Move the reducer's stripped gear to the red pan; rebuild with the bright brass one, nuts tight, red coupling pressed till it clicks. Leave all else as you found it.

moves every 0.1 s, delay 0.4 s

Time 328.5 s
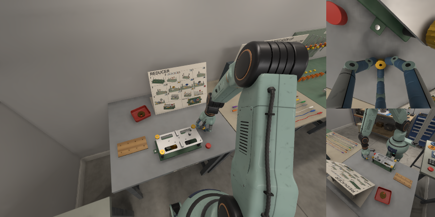C549 R565675359500600499459501591020t500481646i516509646m485509647e557538315

R500493500
R500492500
R500493500
R500495500
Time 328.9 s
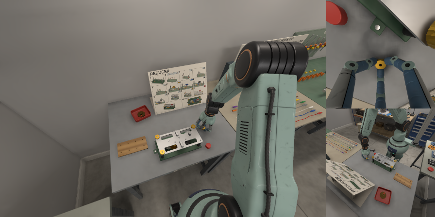C549 R565675359500600499459501591019t500482646i516509646m486508646e557538315

hold
hold
hold
R500493499500479500500
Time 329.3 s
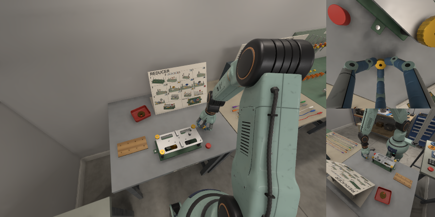C549 R565671359500600499459501591019t500482646i516509646m486508646e557536313

R499484498500459500500
R498474494500452500500
R495467489500451500500
R492465483500452500500
R489467476499452500500
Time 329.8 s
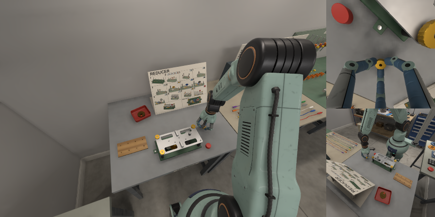C549 R565670359500600499447501585019t500482646i516509646m486508646e556535312

R487472470499451500500
R485478466500452500500
R484485464500452500500i485490491m514491492
R483492463499451500500
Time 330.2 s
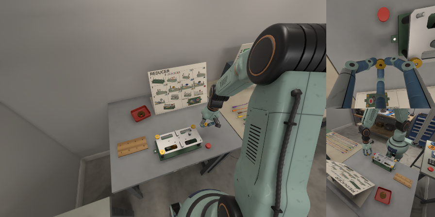C549 R563657355500600500404500528019t500482646i516509646m486508646e554525302

R486503469499451500500
R489511476499453501500
R494514486499463501500
R497514495500475500500
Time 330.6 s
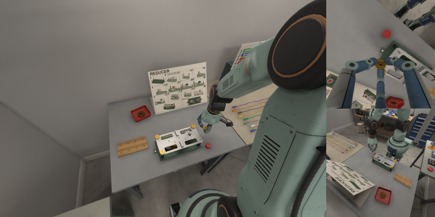C549 R556646338500600501415501447019t500482646i516509646m486508646e550514283

R499509499500488500500
hold
R500499500500500500500
hold
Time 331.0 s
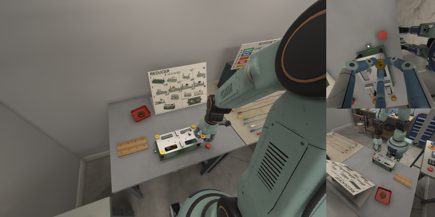C549 R551651329500600500462500407019t500482646i516509646m485508646e549514284

R500500500
R500502500
R500504500
R500504500
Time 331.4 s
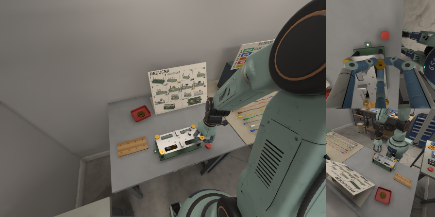C549 R551652329500600500468500405019t500482646i516509646m485508646e549515284

R500504500
R500503500
R500503500
R500503500
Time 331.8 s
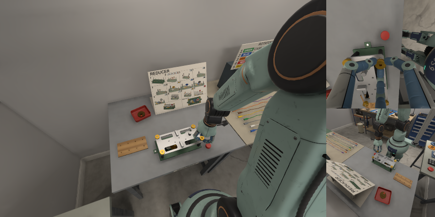C549 R551653329500600500468500405019t500482646i516509646m485508646e549515285

R500503500
hold
hold
hold
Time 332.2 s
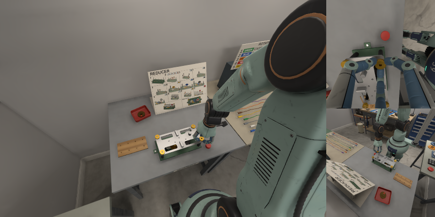C549 R551655329500600500468500405019t500482646i516509646m485508646e549516287

R500501500
R500502500
R500503500
R501503500500504500500
R501501500500524500500
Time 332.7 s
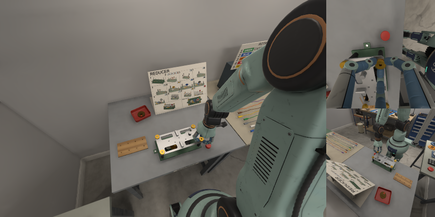C549 R551655329500600500468500405019t500482646i516509646m485508646e549516287

R501500500500546500500
R501500500500557500500
R501500500500559500500
R501500499500560500500
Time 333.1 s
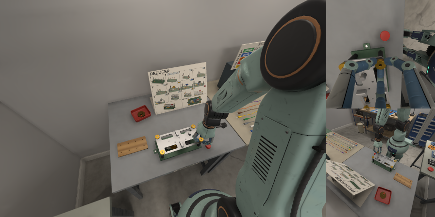C549 R551657329500600500461500408019t500482646i515509646m485508646e549517289

R501500499500560500500
R501500499499558500500
R501500499499559500500
R500500499500559500500
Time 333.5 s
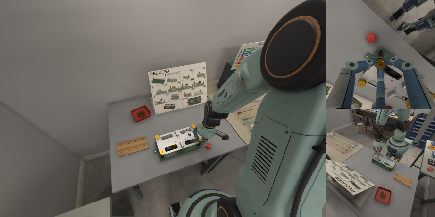C549 R551657329500600500405500468019t500482646i515509646m485508646e549517289

R500500498500560500500
R500499498500559500500
R500500499500558500500
R500500499500559501500
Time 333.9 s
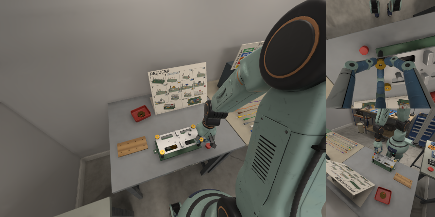C549 R551657329500600500415501553019t500482646i515509646m485508646e549517289

R500499499500560501500
R499499499500560500500
R499500499500559500500
R499500499500559500500
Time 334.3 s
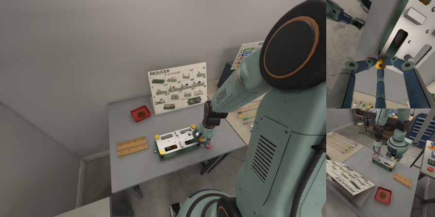C549 R551657329501600500487500599019t500482646i515509646m485508646e549517289

R499499500500559500500
R499499500500559500500i486491492m514490491
R499499500500559500500
R500499500500558500500
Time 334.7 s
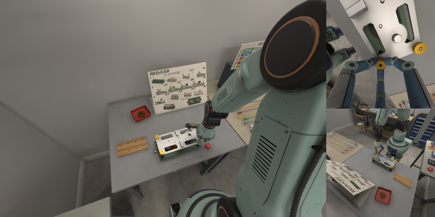C549 R551657329500600500570500572019t500482646i515509646m485509646e549517289

R500499501501559500500
R500499501501559500500
R500499501500558500500t500509496i489493494m511493494
R500499501500558500500t500503499i496498498m504497498
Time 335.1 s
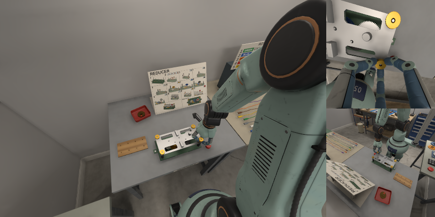C549 R551657329500600499600500491019t500482646i516509646m485508646e549517289

R500499501500550500500t500499500i501500500m499500500
R501499501500509500500t500497500i503501500m498501500
R501500501500465500500t500497500m498501500
R500500500500445500500i502501500
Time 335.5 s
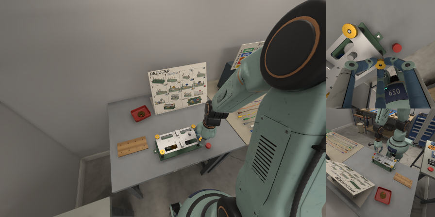C549 R551657329500600499555500417020t500482646i516509646m485508646e549517289

R500500500500442500500t500499500
R500500500500442500500m498501500
R500500500500442500500i501501500m498502500
R500500500500441500500
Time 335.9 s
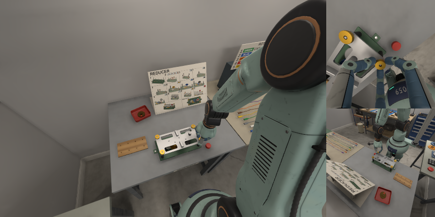C549 R551657329500600499561500421026t500478646i518510646m482509647e549517289

R500500500500441500500t500499500
R500500500500442500500
R500500500500441501500i501501501
R500500500500441501500
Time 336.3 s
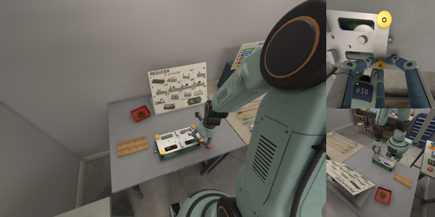C549 R551657329500600499600500497028t500478646i519511646m480511646e549517289

R500500500500441500500
R500500500500442500500
R500500500500442500500
R500500500500442500500
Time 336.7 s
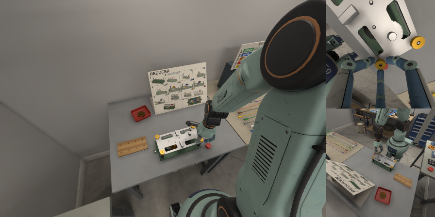C549 R551657329500600499564501576030t500477646i520511646m480511647e549517289

R500500500500442500500
R500500500500442500500
R500500500500441500500
R500500500500441500500
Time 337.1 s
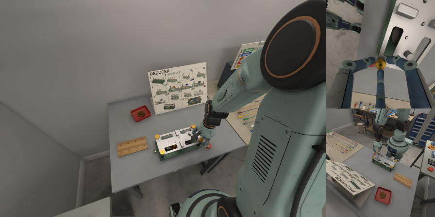C549 R552657329500600499481501598031t500477646i521512647m480511647e549517289

R500500500500442500500
R500500500500442500500
R500500500501441500500
R500500500501441500500
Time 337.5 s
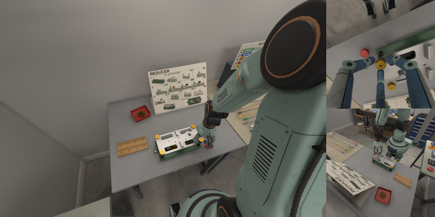C549 R551657329500600499412500547031t500477646i521512647m480511647e549517289

R500500500500441500500t500504501i495497500m504498500
R500500500500442500500
R500500500500446500500t500504500i495497500m504498500
R500500500500466500500t500506500i495497500m504497500
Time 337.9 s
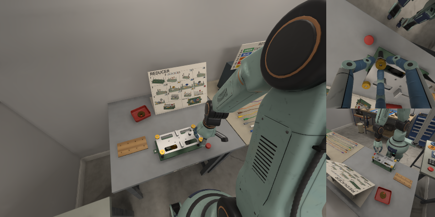C549 R551657329500600500408500460031t500477646i521512647m480511647e549517289

R500500500500488500500i499499500m501500500
Rt500505498i494495496m506497497
Rt500509495i487491492m513493493
R500501500500504500500t500513493i483488489m518490490
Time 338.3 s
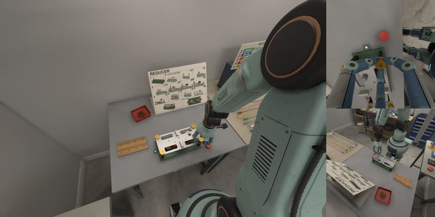C549 R551657329500600499466499406023t500481647i516510647m483510647e549517289

R500500500500525500500m517491491
R500499500500547500500
R500500500500556500500t500511494i486490492m513491492
R500500500500558500500t500512494i484490491m514490492
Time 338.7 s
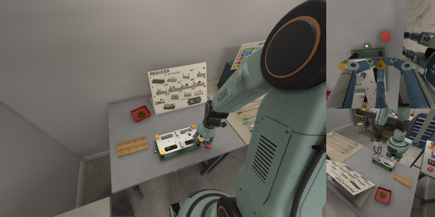C549 R551657329500600499469499405020t500482647i515510647m484509646e549517289

R500499500500559500500
R500499500500558500500
R500500500500559500500m514489492
R501500500499559500500
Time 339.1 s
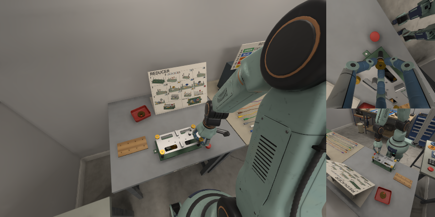C549 R551657329500600500415500447019t500483646i515509646m485510646e549517289

R501499500499559500500
R500499500500558500500
R500500500500560500500
R501500500500559500500
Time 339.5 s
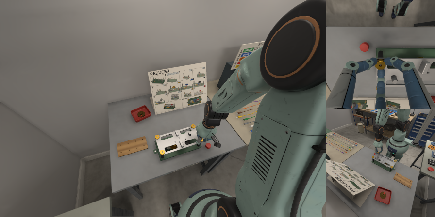C549 R551657329500600500405500532019t500483646i515509646m485510646e549517289

R501499500500558500500
R500499499500559500500
R500500499500559500500
R500500499500559500500
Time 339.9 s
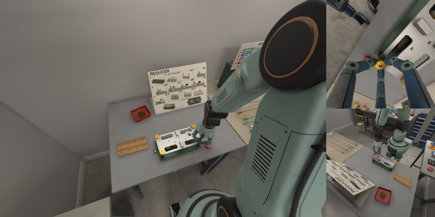C549 R551657329500600499466501594019t500483646i515509646m485509646e549517289

R500499500500559500500
R500499500500558500500t500513494m513489492
R500500499500558500500
R500500499500559500500
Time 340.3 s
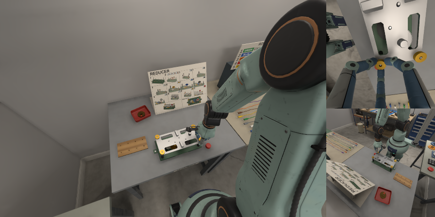C549 R551657329500600499552501585019t500483646i515509646m485509646e549517289

R500499500500559500500
R500499500500559500500
R500500500500558500500
R500500500500559500500t500510495i488492493m510491494
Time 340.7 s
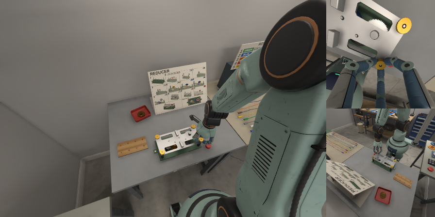C549 R551657329500600499599500514019t500482646i515509646m485509646e549517289

R500499500500560500500t500503498i496497498m503497498
R500499500500551500500t500499500i501501500m499501500
R500500500500509500500t500497500i503502500m498502500
R500500500500465500500t500496500i504502500m497502500
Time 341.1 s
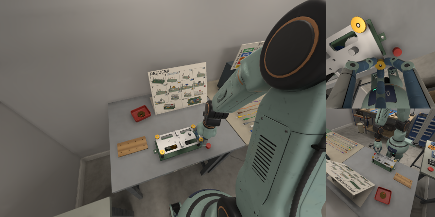C549 R551657329499600499573500431019t500482646i515509646m485509646e549517289

R500500500500445500500
R500500500500442500500i502501500m498501500
R500500500500442500500i501501500
R500500500500441500500m499500500
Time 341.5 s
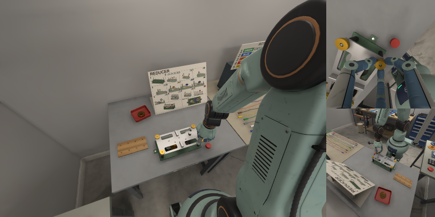C549 R551657329499600500542500409024t500480647i517510647m483510646e549517289

R500500500500442500500m499500500
R500500500500442500500i501500500
R500500500500442500500
R500500500500441500500
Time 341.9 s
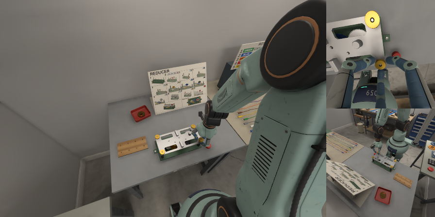C549 R551657329500600499597500475029t500477647i520511647m481512646e549517289

R500500500500441500500
R500500500500442500500
R500500500500442500500
R500500500500442500500
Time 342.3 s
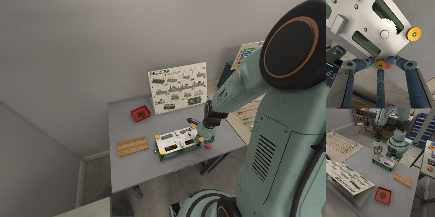C549 R551657329500600499580500560030t500477647i520512647m480512646e549517289

R500500500500441500500
R500500500500441500500
R500500500500441500500
R500500500500441500500
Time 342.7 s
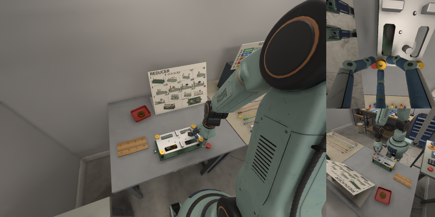C549 R551657329500600500504500600030t500477647i520512647m480512646e549517289

R500500500500442500500
R500500500500441500500
R500500500500441500500
R500500500500441499500
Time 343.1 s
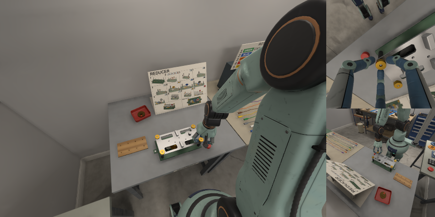C549 R551657329500600500424500565030t500477647i520512647m480512646e549517289

R500500500500442499500
R500500500500442500500t500505500i495498500m504497500
R500500500500441500500
R500500500500446500500t500505500i495497500m504498500
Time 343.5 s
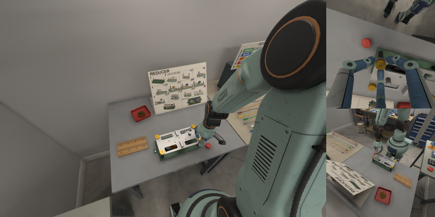C549 R551657329500600500402500482030t500477647i520512647m480512646e549517289

R500500500500466500500t500505500i495497500m501500500
R500500500500489500500t500502499i497498499m503499499
R500500500500498500500t500507496i491494495m509495495
Rt500512494i486490491m515491492
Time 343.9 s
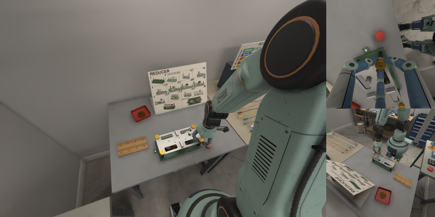C549 R551657329500600500452500412024t500481647i517510647m482510647e549517289

R500500500500504500500t500513493i485489490m517491491
R500499500500525500500t500513494m516491492
R500499500500547500500t500511495i488492493m513492493
R500499500500557500500t500509496i489493494m510492495
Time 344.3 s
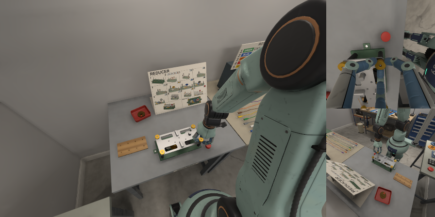C549 R552657329500600500470500405020t500482646i515510647m484509646e549517289

R500499500500558500500t500511495i487492493m511491494
R500499500500558500500t500512494i485491491m513490492
R500500500500559500500m514489492
R500500500500559500500
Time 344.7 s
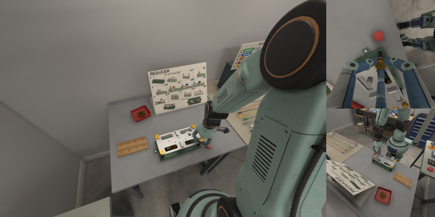C549 R551657329500600500422500438019t500482646i515509646m485510646e549517289

R501499500500559500500
R501499500500558500500
R501499500500559500500
R501499500500559500500i485490491m513488492
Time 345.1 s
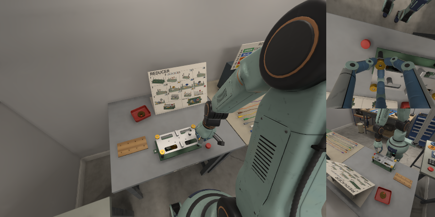C549 R551657329500600500401500511019t500483646i515509646m485510646e549517289

R501499500500559500500
R501499500500559500500
R501499499500559501500
R500499499500559501500t500513494i484491491m511488492
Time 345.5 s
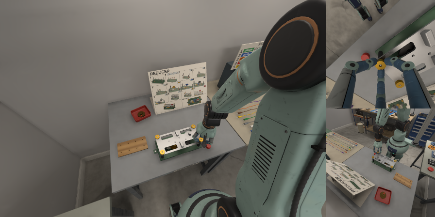C549 R551657329500600500446500584019t500483646i515509646m485510646e549517289

R500499499500559500500
R500499499500558500500
R500499499500559500500
R500499499500559500500
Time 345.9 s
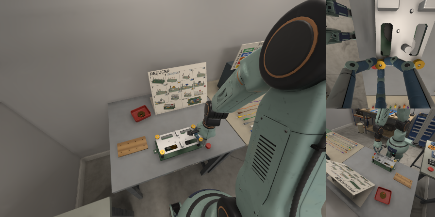C549 R551657329500600500532500595019t500482646i515509646m486509646e549517289

R500499499500559500500
R500499499500559500500
R500499500500558500500
R500499500500558500500
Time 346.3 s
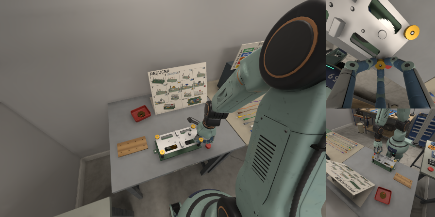C549 R551657329500600500594500535019t500482646i515509646m485509646e549517289

R500499500500559500500t500510496i488493494m509491495
R500499500500559500500t500503498i496497498m503497498
R500499500500550500500t500499500i501501500m499501500
R499500500500509500500t500497500i503502500m498502500
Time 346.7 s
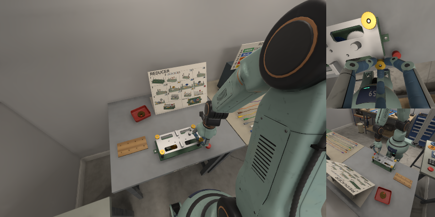C549 R552657329500600499586500449019t500482646i515509646m485509646e549517289

R499500500500465500500t500497500i503502500m497501500
R500500500500445500500
R500500500500442500500i502501500
R500500500500441500500t500499500m499501500
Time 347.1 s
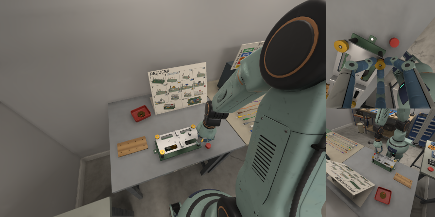C549 R552657329500600500529500404023t500480646i516510647m483510646e549517289

R500500500500442500500m499501500
R500500500500442500500t500499500i501500500
R500500500500441500500
R500500500500441500500
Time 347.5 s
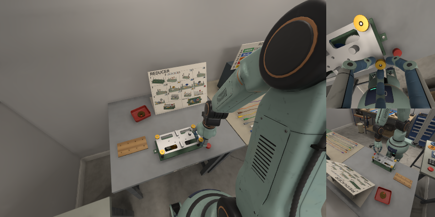C549 R551657329500600499589500454028t500478646i519511647m481511646e549517289

R500500500500441500500
R500500500500442500500
R500500500500442500500
R500500500500442500500
